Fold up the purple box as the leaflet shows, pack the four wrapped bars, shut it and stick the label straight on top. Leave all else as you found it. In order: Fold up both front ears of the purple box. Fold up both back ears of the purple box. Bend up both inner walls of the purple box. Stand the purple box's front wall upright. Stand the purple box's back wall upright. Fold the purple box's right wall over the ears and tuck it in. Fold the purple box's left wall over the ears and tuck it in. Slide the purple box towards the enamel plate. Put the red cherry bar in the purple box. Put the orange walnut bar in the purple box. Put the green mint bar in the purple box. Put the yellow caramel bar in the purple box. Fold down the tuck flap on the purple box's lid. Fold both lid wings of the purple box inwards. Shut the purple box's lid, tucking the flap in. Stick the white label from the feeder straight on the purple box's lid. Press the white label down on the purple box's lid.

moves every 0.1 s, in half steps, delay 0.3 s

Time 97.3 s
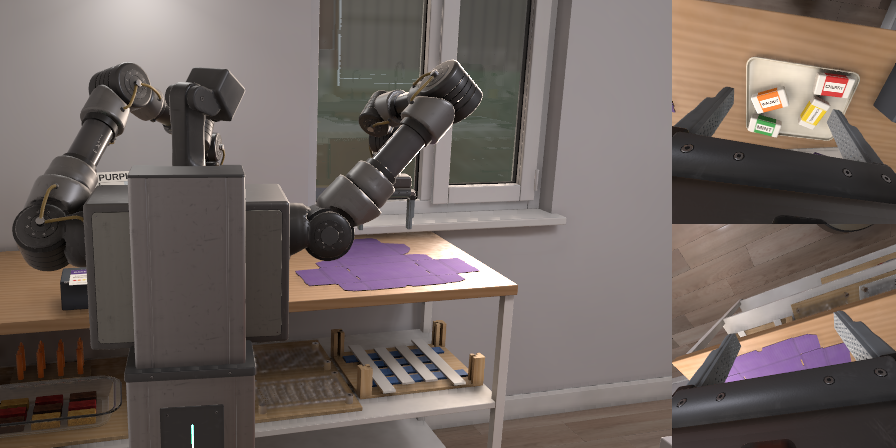C513 R529603687500600500402500481110e556517631 L418614706500600500402500481110e383521649

hold
R500496500 L500496500
R500488500e500488500 L500488500e500488500
R500474500e500474500 L500474500e500474500
R500462500e501460502 L499462498e500460500
R499452498e499454498 L499452498e499454498
R499442498e495448496 L499442498e500450496
R500444500e496450497 L500444500e500452496
R500450500e500454500 L500452500e500454500
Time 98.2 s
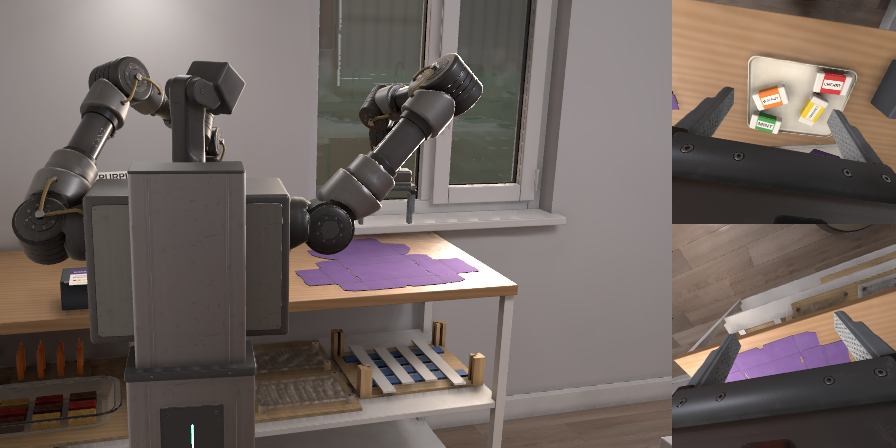C513 R529599687500600500402500481110e556513631 L418609706500600500402500481110e384517649

R499456498e501456502 L500458500e501456502
R500456500e501456502 L500456500e500454500
R500454500e500454500 L498454501e500454500
R499454498e500454500 L497452499e500454500
R499454498e500454500 L500454500e500454500
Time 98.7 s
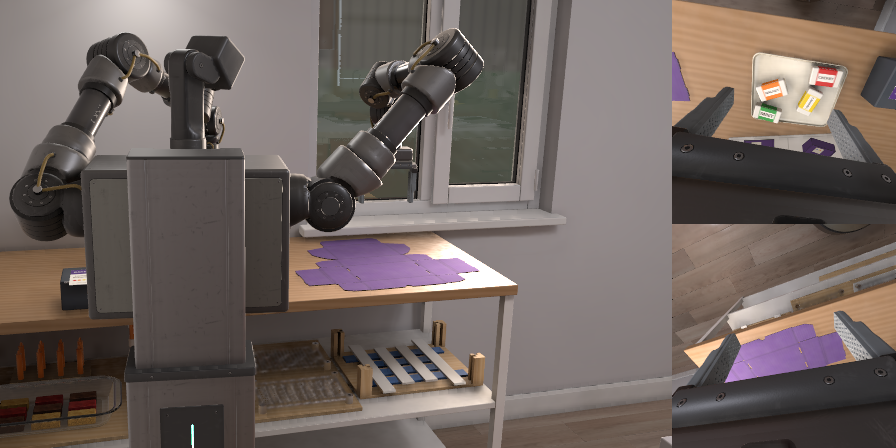C513 R529586687500600500402500481110e555501630 L418596706500600500402500481110e384505649

R500456500e500454500 L500454500e500454500
R498456501e501454502 L500456500e501456502
R500456500e501456502 L500456500e498456501
R500456500e500456500 L500456500e500456500
R500456500e500456500 L500456500e500456500
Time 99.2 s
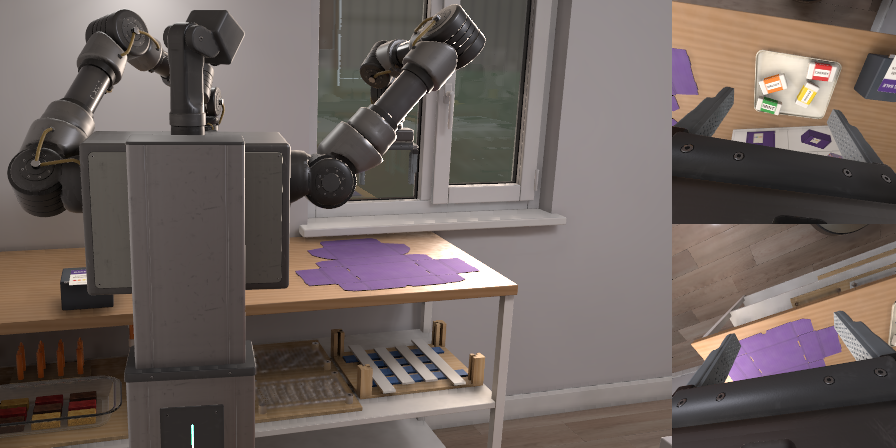C513 R529574687500600500402500481110e555489630 L418585706500600500402500481110e384494649

R499456498e500454500 L499456498e500456500
R499460498e502458504 L499462498e499458503
R500470500e505464504 L500472500e500464504
R498484501e503480505 L500484500e500478504
hold
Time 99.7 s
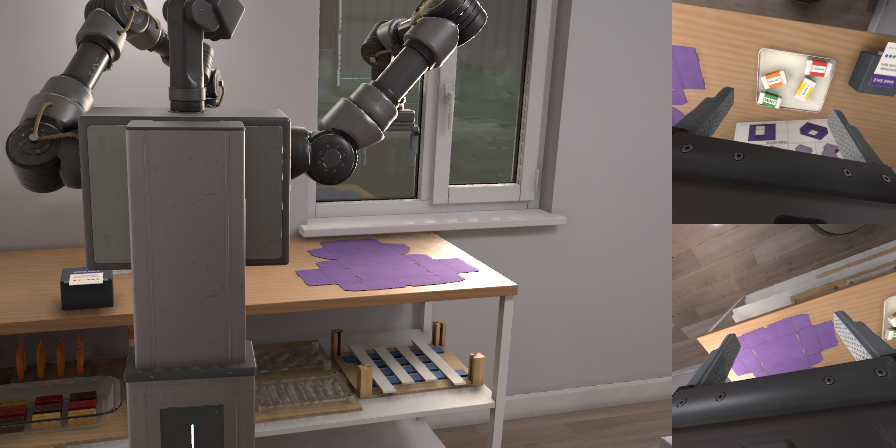C513 R529563687500600500402500481110e555478631 L418574706500600500402500481110e384482649

hold
hold
hold
hold
R541538487509490516460 L488520491502468499460
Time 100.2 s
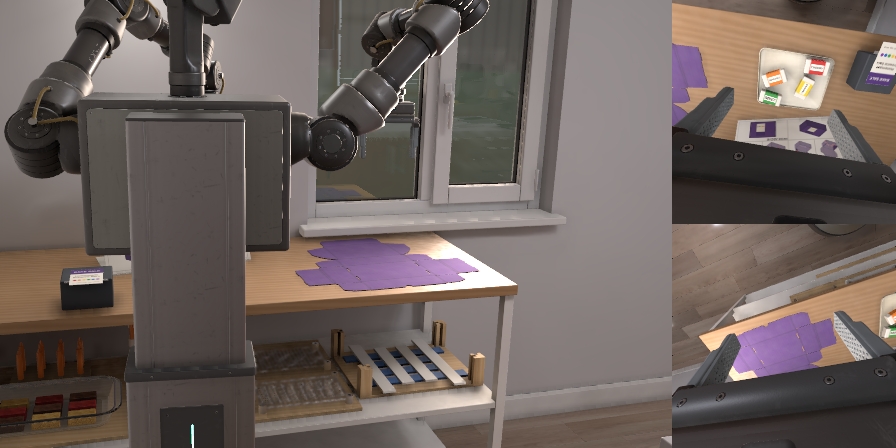C513 R529560687500600500402500481110e556473631 L418570706500600500402500481110e383478649

R575584475515478533460 L478542480502436499460e452516524
R569624467519466544460 L475554470501418497460e431528535
R530636475520460541464e607668446 L481550469501418497460e428536539
R475642488520452537500 L473552471501418497473e434536534
R431634499522446531500 L464554476501418497500
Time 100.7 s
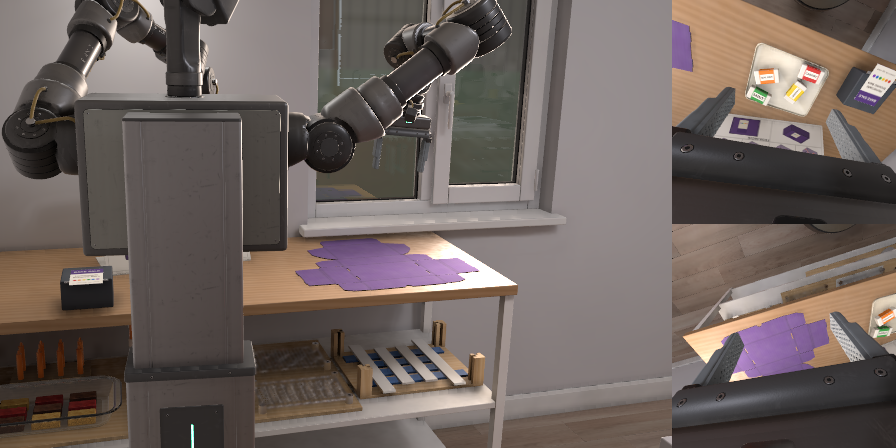C513 R538569684486599506405488472094e568484625 L414575704501600501410501456100e379479651

R395624507522438529500 L462556475501418497500
R375614509526434527500 L468554474501418497500
R359602508529428525500 L476552472500418496500
R347584508532426521500 L478552471500418496500
R336566505535420515500e439714601 L473554471500416496500
